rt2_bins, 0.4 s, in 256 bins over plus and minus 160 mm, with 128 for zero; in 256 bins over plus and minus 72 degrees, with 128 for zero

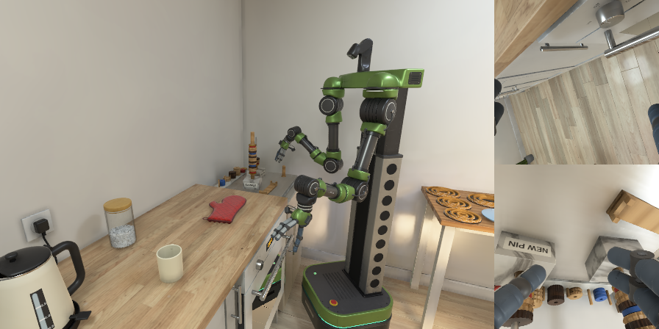R 344 -464 1015, 48 6 -88, 8 99 11, 55, tips 0 -37 145, 12 36 147, -12 36 146. L 582 463 936, 61 29 -74, -66 -32 -68, 126, tips 0 75 145, 12 -74 147, -12 -74 147. Base. Camera 887 1320 1513, -17 -95 -28, -98 18 -1

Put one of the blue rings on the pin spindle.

0 128 129 128 128 128 128 144 128 128 128 128 128 128 128 128 128 128 129 127 128 128 128 0 128 128 128 128 128 128 128 128 128 186 204 128
